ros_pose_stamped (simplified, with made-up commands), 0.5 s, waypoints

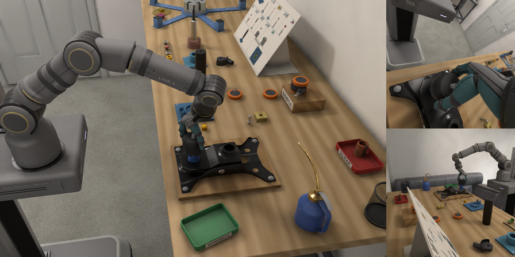R 512 -49 123, 11 -18 -98, -48 85 -21, 68, tips 13 -1 104, 20 80 105, 5 80 105. Base. Camera 396 -820 817, 11 76 -64, 99 -15 -1
pose: {position: {x: 0.5117, y: -0.0488, z: 0.1229}, orientation: {x: -0.251, y: 0.962, z: -0.101, w: 0.030}}
gripper: {position: 0.0683}
thumb: {thumb_x: 0.0129, thumb_y: -0.0008, thumb_z: 0.1044}
index: {index_x: 0.0202, index_y: 0.0797, index_z: 0.1055}
middle: {middle_x: 0.0050, middle_y: 0.0805, middle_z: 0.1052}
base: {forward: 0.0000, left: 0.0000, turn_left: 0.000}

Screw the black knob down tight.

pose: {position: {x: 0.5114, y: -0.0490, z: 0.1226}, orientation: {x: -0.392, y: 0.914, z: -0.095, w: 0.045}}
gripper: {position: 0.0443}
thumb: {thumb_x: 0.0132, thumb_y: 0.0040, thumb_z: 0.1044}
index: {index_x: 0.0192, index_y: 0.0759, index_z: 0.1054}
middle: {middle_x: 0.0059, middle_y: 0.0762, middle_z: 0.1052}
base: {forward: 0.0001, left: 0.0000, turn_left: 0.000}
